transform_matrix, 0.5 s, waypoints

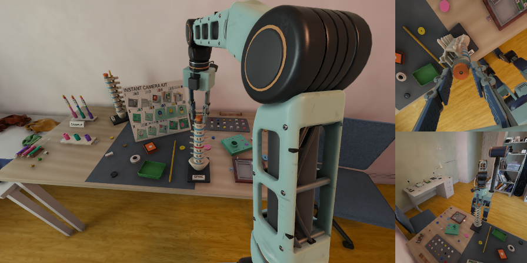R 523 117 363, 0 0 -100, -44 -90 0, 38. Base. Camera 5 133 703, 78 -2 -63, -2 -100 0
matrix: 0.898 -0.440 -0.003 0.523 -0.440 -0.898 -0.003 0.117 -0.001 0.004 -1.000 0.363; gripper: 0.038
base: 0.000 0.000 0.000

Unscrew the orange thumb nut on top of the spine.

matrix: 0.002 -1.000 -0.005 0.523 -1.000 -0.002 -0.005 0.117 0.005 0.005 -1.000 0.363
